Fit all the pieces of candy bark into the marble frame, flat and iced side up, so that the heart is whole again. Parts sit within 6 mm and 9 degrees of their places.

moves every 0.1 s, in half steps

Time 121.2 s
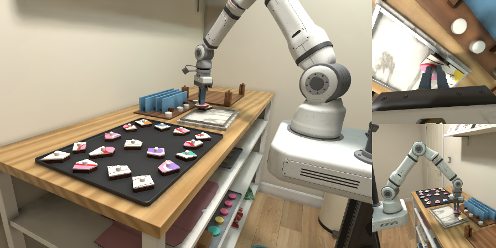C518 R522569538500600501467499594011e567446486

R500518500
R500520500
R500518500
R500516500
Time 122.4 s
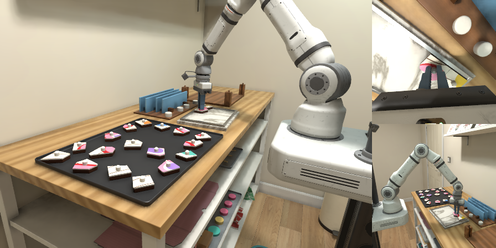C518 R522575538500600500467500594016e564450489

hold
hold
hold
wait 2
R501492498
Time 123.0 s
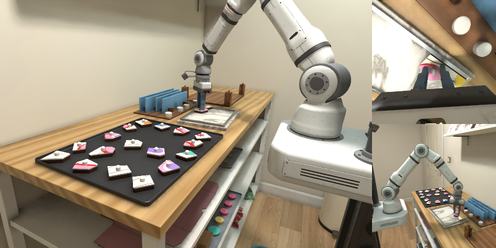C518 R522575538500600500467500594026e564450489

R501484498
R500474497
R496470495
R486470485
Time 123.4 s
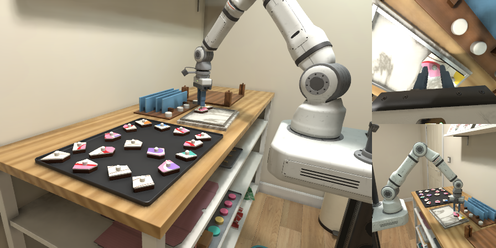C518 R521569538500600501467499594026e566447486

R474472471
R456482449500502500500
R440492432
R428498419
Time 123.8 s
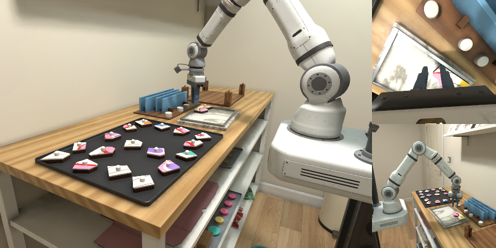C518 R512566527500600501468499595026e563445480

R423500412500502500500
R422500410
R420500408
R420500408
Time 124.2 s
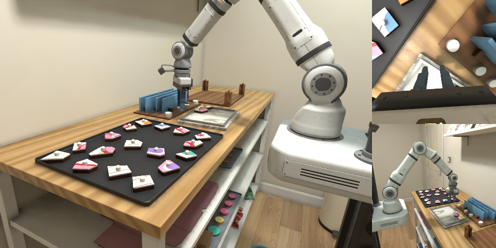C518 R498566511500600501469499595026e556446472

R419500410497502500500
R420500408
R419500410500502500500
R420500408500502500500
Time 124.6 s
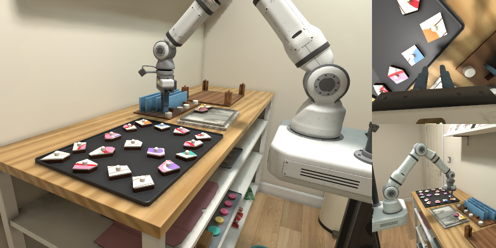C518 R479566490500600501470499595026e547448464

R420500408
R419500410499502502500
R420500408
R420500408499502502500
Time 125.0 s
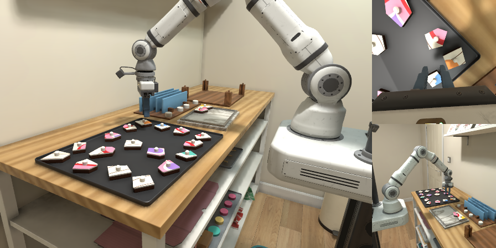C518 R463566471500600501471499596026e539454455

R420500408
R419500410499502502500
R419500410
R419500410500502500500
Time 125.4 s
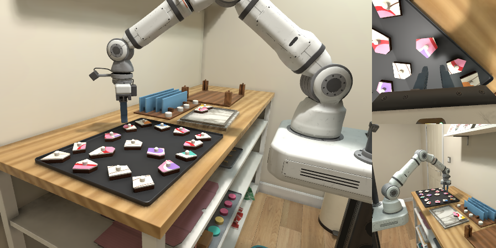C518 R447566453500600500472500596026e530462446

R420500408500502500500
R420500408
R421502411499502502500
R428504419
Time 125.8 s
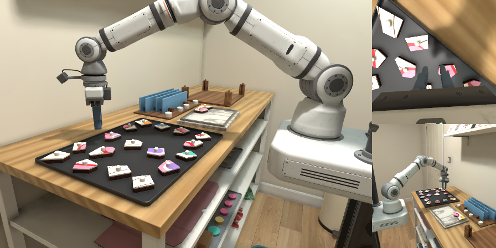C518 R431567434500600500474500597026e520475437

R435508429499502502500
R454508447
R470508466
R484506484
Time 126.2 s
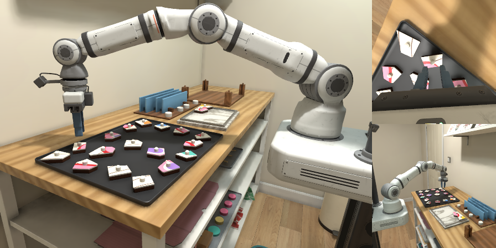C518 R423568424500600500474500597026e514489431

hold
R498502499
hold
hold
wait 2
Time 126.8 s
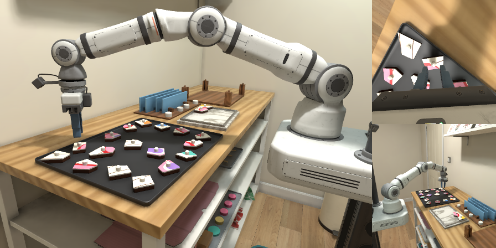C518 R422569424500600500474500597026e513490431

R501506498
R501514498
R501524498
R500528500
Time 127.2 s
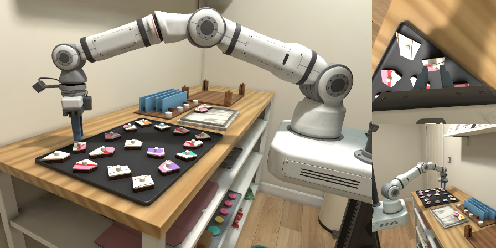C518 R423571424500600500474500597026e513491431

R498528499
R500524500
R500518500
R500512500
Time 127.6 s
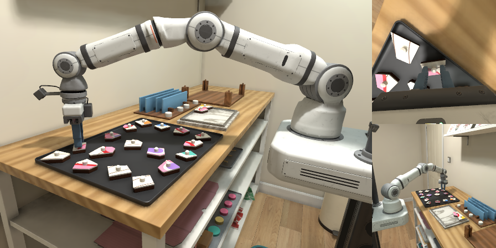C518 R422577424500600500474500597026e512494431

hold
hold
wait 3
R500500500500500500474
hold
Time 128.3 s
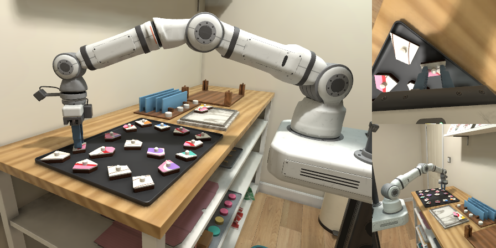C518 R422577424500600500474500597026e512494431

hold
hold
hold
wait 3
R503490500
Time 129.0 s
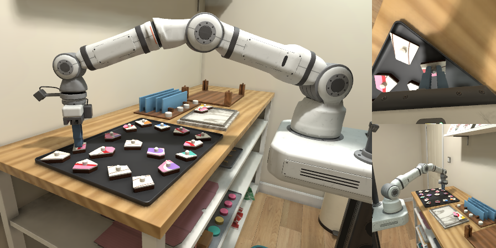C518 R422577424500600500474500597011e512494431

R503480500
R500466500
R502462501
R509458509500502500500
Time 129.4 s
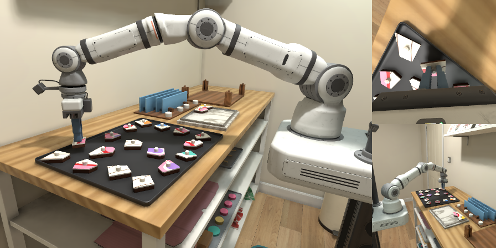C518 R422572424500600500474500597011e513491431

R519460521500504500500
R535470537500508500500
R550484553500512500500
R564492568501514498500
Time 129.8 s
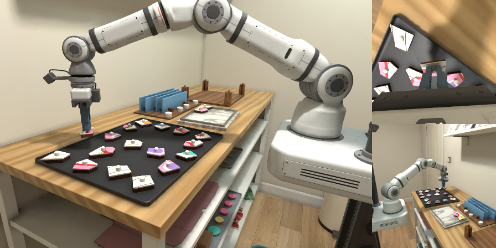C518 R427566429499600500478500598011e518480434

R573494577501516498500
R577498582498516499500
R578500583500518500500
R578498583501518498500
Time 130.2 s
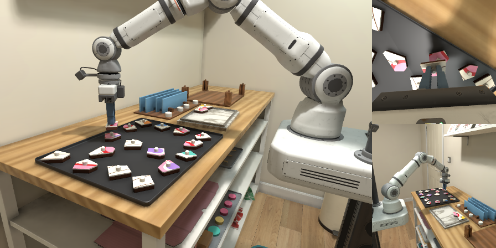C518 R441566445499600499489500599011e527465443

R578498583501516498500
R577498582500516500500
R578498583500516500500
R577498582501518498500
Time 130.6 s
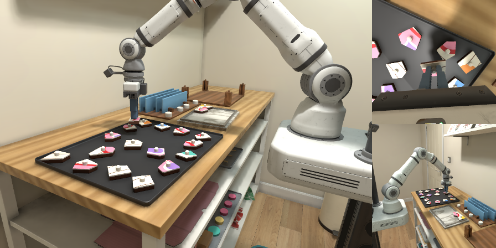C518 R459566464499600500502500600011e536456451

R577500582501518498500
R577500582501518498500
R578498583500516500500
R577498582500516500500
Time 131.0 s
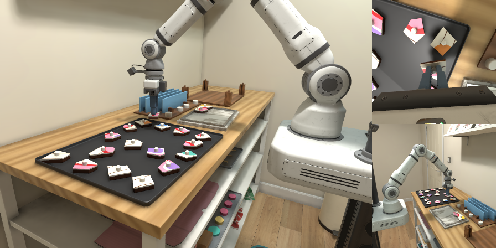C518 R474566481499600500514500599011e544449458

R577500582500516500500
R577500582501518498500
R577498582501518498500
R577498582501516498500
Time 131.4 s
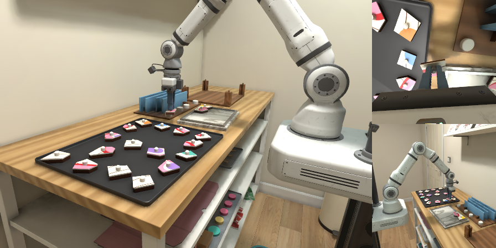C518 R490566498500600500526500596011e552446466

R577500582500516500500
R575500584500516500500
R575502581501518498500
R568502573501516498500
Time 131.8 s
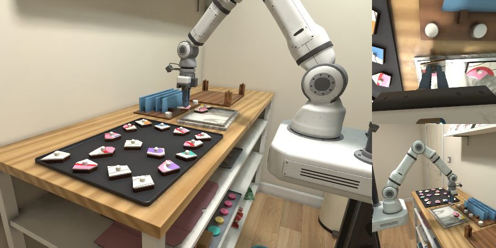C518 R503566512499600500536501593011e560444474

R561504563501514498500
R543504546500508500500
R528506530500506500500
R512504514
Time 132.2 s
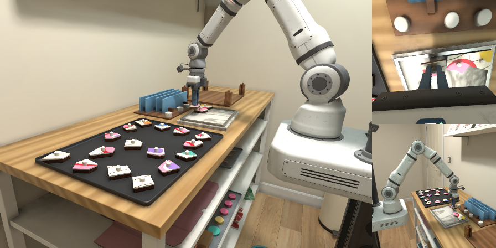C518 R514567525500600500544500590011e564444479

R504504505
hold
R500500500
hold
hold
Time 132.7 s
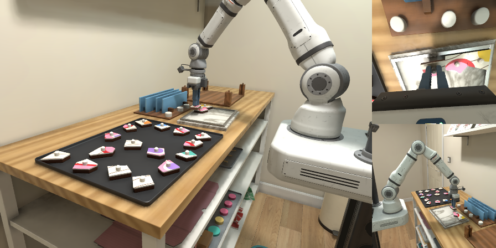C518 R515567525500600500544500590011e564444479

R500502500
R500506500
R500512500
R501516498
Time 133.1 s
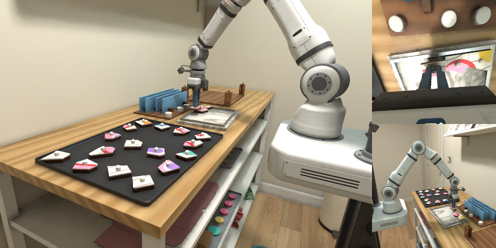C518 R515569525500600500544500590011e563445480

R501518498
R500520500
R500518500
R499516502
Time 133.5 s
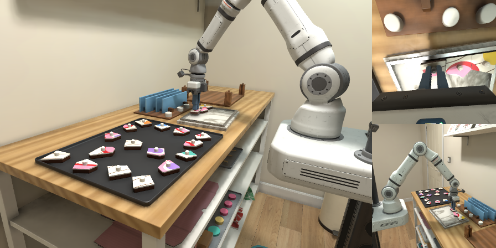C518 R515573525500600500544500590011e562447481

R499512502
R499508504
R499506504
R500504503
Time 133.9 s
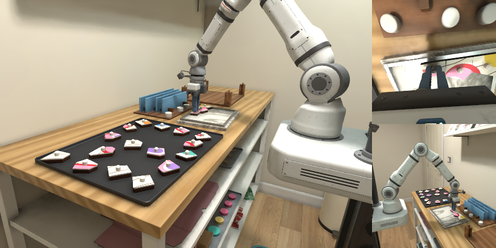C518 R514575526500600500544500590011e561448482

hold
hold
R500498500500500500515
hold
R500496500
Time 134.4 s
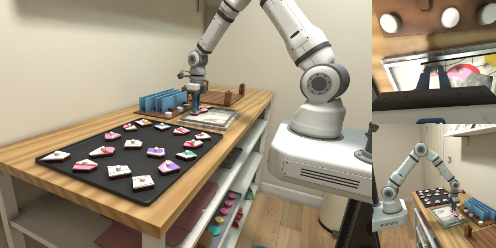C518 R514575526500600500544500590022e561448482

R500498500
hold
hold
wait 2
R500492500
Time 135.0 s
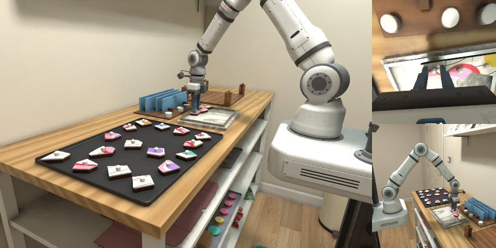C518 R514574526500600500544500590026e561448482

R500484500
R498474499500498500500
R496470495
R485470487500492500500
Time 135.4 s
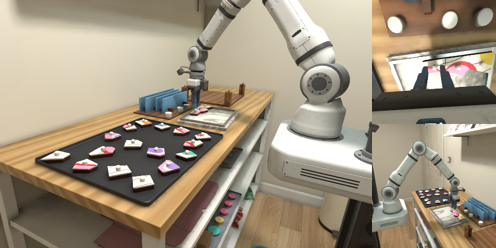C518 R514569525500600500543500590026e562446480

R473474476500486500500
R452484461500478500500
R434494445500472500500
R420498433500464500500
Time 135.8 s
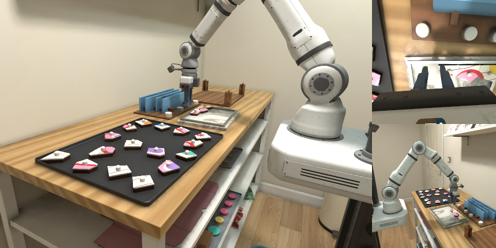C518 R503566517500600500528500596026e560445476

R414500428500460500500
R412500427500460500500
R412500427500460500500
R412500427499460502500
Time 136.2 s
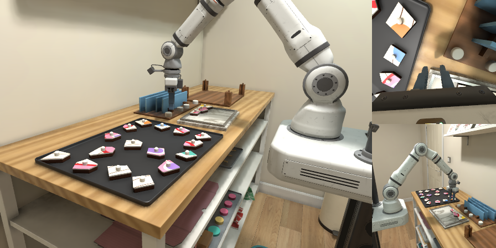C518 R485566502500600501500499600026e550448469

R412498427499460502500
R412500427499460502500
R410500426499460502500
R412502427500460500500
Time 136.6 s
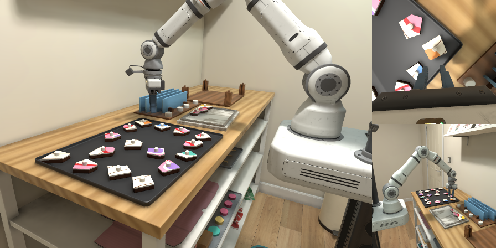C518 R468566487500600500472500596026e541453462

R414502428500460500500
R422504434499464502500
R432506444499470502500
R450508459499478502500
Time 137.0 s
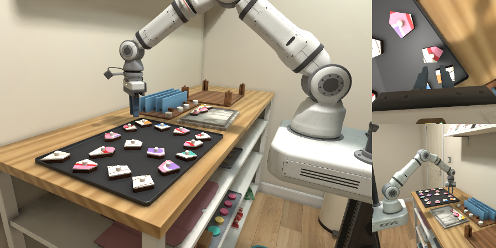C518 R453567474500600500450500587026e532461456

R467508474499486502500
R485506487499492502500
R495504497
hold
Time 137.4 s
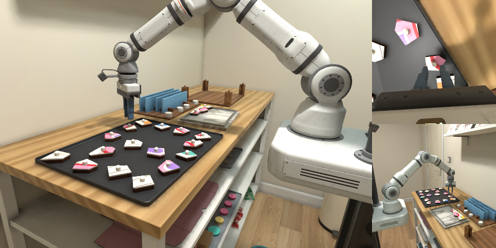C518 R450569471500600500445500584026e529464455

hold
hold
R500506500
R500514500
R500524500
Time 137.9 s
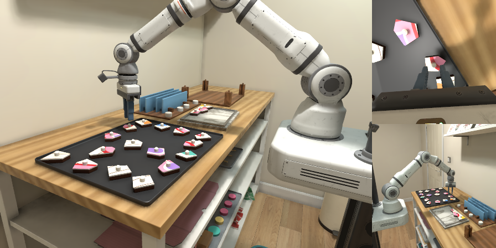C518 R450570471499600500446500584026e529465455

R500528500
R502528501
R500524500
R501518498
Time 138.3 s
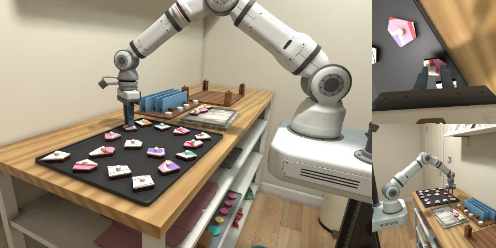C518 R450576472499600500446500584026e527467455

R501512498
hold
hold
hold
R500498500502500501474
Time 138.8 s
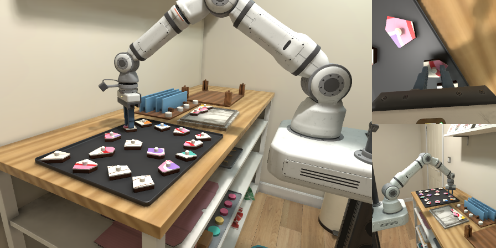C518 R450577471499600500446500584026e526468455

hold
hold
hold
hold
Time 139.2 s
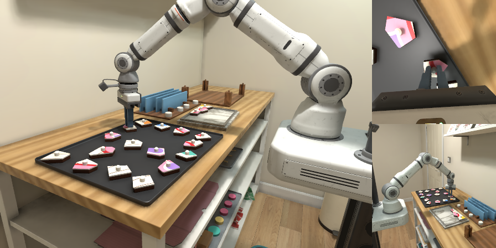C518 R450577471499600500446499584012e527468455

hold
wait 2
R500492500
R500482500
R500468500
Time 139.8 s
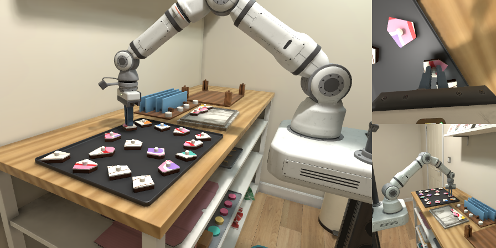C518 R450575471499600500446499584011e527467455

R502460501500502500500
R508456506500508500500
R516460512498518499500
R532470521498534499500
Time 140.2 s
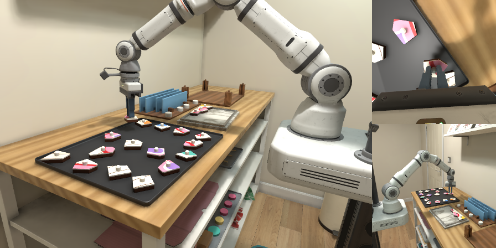C518 R452567473499600500453500588011e531463455

R545482530501550498500
R558492536501564498500
R564496541500572500500
R568498546500576500500
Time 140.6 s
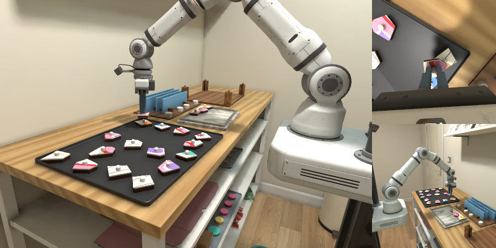C518 R463565481499600500496500600011e537456458

R569498547500576500500
R571500546501578498500
R569500545501578498500
R568498546500578500500
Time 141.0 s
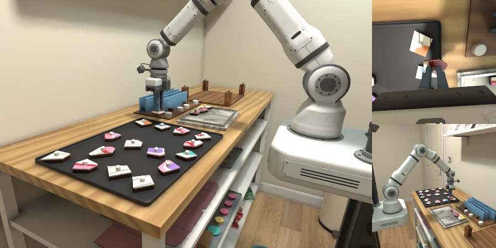C518 R477565490500600501549500587011e545450462

R568498546500576500500
R569498547500576500500
R569500545501578498500
R569500545501578498500
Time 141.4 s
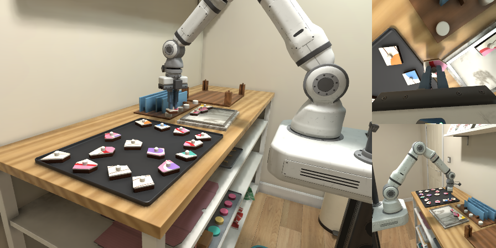C518 R489565498500600501583500555011e552446466

R569500545500578500500
R568500546500576500500
R568500546500574500500
R562502540501568498500
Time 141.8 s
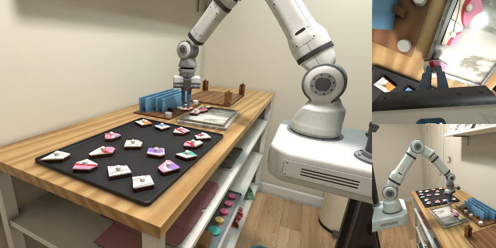C518 R505566509500600501600500499011e559443470

R554504534501560498500
R537504524500544500500
R524506517500528500500
R511504508500514500500
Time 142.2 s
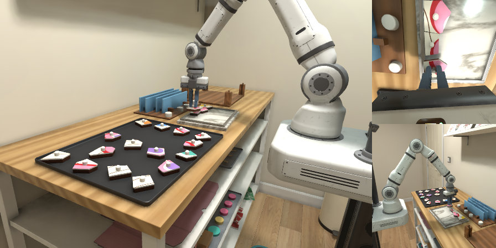C518 R511567513500600501596500472011e563442473

R503504502
hold
R500500500
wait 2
R500502500
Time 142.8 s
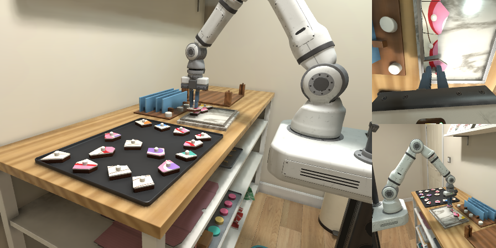C518 R512567514500600501595500470011e563442473

R500506500
R502512501
R502516501
R503518500
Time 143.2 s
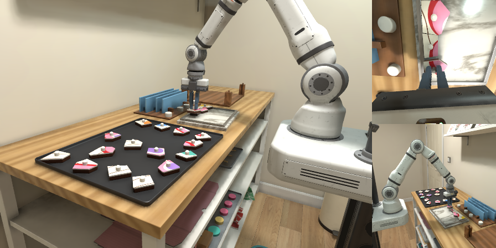C518 R512569514500600501595500470011e562443474

R501518498
R500518500
R500516500
R499512502
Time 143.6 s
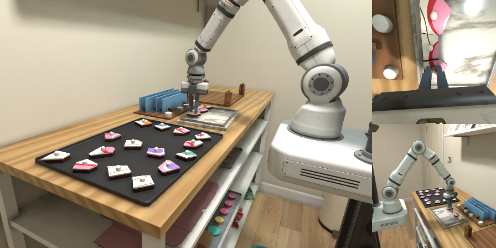C518 R512573514500600501595500470011e560444475

R499508502
R498506503
R500504503
R502502501
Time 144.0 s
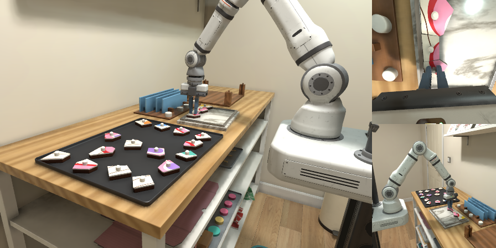C518 R512575514500600501595500470011e559445476

hold
R500500500
hold
hold
R500498500500500500515
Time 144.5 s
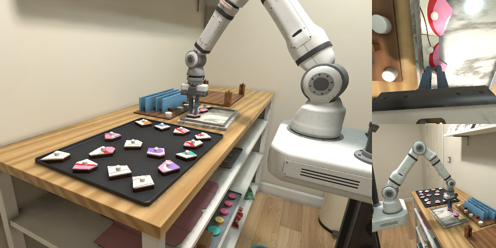C518 R512575515500600501595500470011e559445476

R500496500
hold
hold
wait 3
R500494500
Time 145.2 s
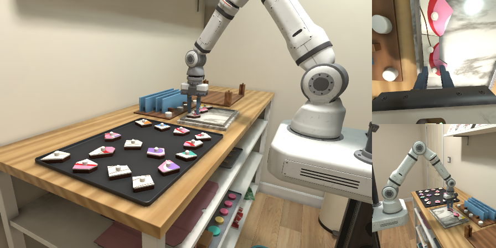C518 R512574515500600501595500470026e560445476

R500486500
R498474499
R496468495500496500500
R487468483500488500500
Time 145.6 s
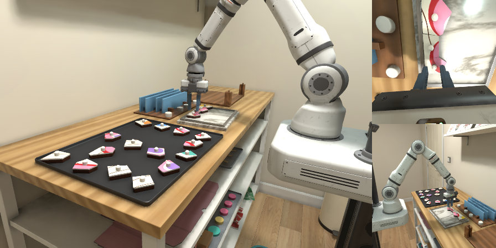C518 R511570514500600501596500471026e561443474

R478474469500476500500
R463484449500462500500
R451492431500448500500
R442498416500438500500
